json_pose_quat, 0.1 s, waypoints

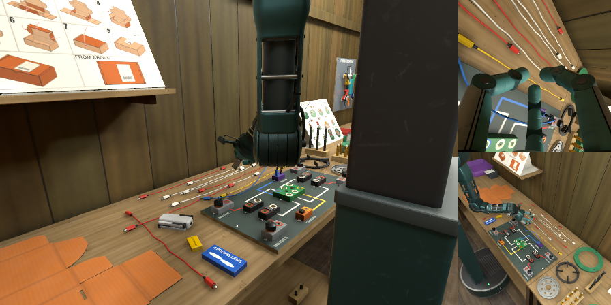R 395 -272 125, 65 -39 -65, -1 -87 50, 17, tips 0 -17 153, 15 8 153, -15 8 152. Base. Camera -155 391 396, 65 -71 -27, -75 -67 -3
{"arm": {"position": [0.395, -0.272, 0.125], "rotation": [0.246, 0.905, 0.084, 0.336], "gripper": 0.017, "thumb": [0.000, -0.017, 0.153], "index": [0.015, 0.008, 0.153], "middle": [-0.015, 0.008, 0.152]}, "base": [0.000, 0.000, 0.000]}

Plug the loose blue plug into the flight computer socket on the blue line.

{"arm": {"position": [0.408, -0.226, 0.104], "rotation": [0.097, 0.946, -0.114, 0.288], "middle": [-0.015, 0.008, 0.153]}}
